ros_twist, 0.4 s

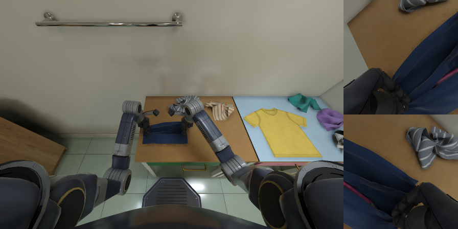R 425 -76 807, -50 3 -87, 87 2 -50, 0, tips 15 40 125, 25 49 125, 6 50 126, -10 43 56, -22 42 51. L 424 155 808, -50 -3 -87, -87 1 50, 0, tips 15 -39 125, 25 -48 125, 6 -51 126, -10 -43 56, -22 -42 51. Base. Head 0 54. Camera 106 0 1447, 58 0 -82, 0 -100 0

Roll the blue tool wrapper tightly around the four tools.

right_twist: {linear: {x: 0.000, y: 0.000, z: 0.000}, angular: {x: 0.00, y: 0.00, z: 0.00}}
right_gripper: {position: 0.000}
right_thumb: {thumb_x: 0.000, thumb_y: 0.000, thumb_z: 0.000}
right_index: {index_x: 0.000, index_y: 0.000, index_z: 0.000}
right_middle: {middle_x: 0.000, middle_y: 0.000, middle_z: 0.000}
right_ring: {ring_x: 0.000, ring_y: 0.000, ring_z: 0.000}
right_little: {little_x: 0.000, little_y: 0.000, little_z: 0.000}
left_twist: {linear: {x: 0.000, y: 0.000, z: 0.000}, angular: {x: 0.00, y: 0.00, z: 0.00}}
left_gripper: {position: 0.000}
left_thumb: {thumb_x: 0.000, thumb_y: 0.000, thumb_z: 0.000}
left_index: {index_x: 0.000, index_y: 0.000, index_z: 0.000}
left_middle: {middle_x: 0.000, middle_y: 0.000, middle_z: 0.000}
left_ring: {ring_x: 0.000, ring_y: 0.000, ring_z: 0.000}
left_little: {little_x: 0.000, little_y: 0.000, little_z: 0.000}
cmd_vel: {linear: {x: 0.000, y: 0.000}, angular: {z: 0.000}}
head: {pan: 0.00, tilt: 0.00}
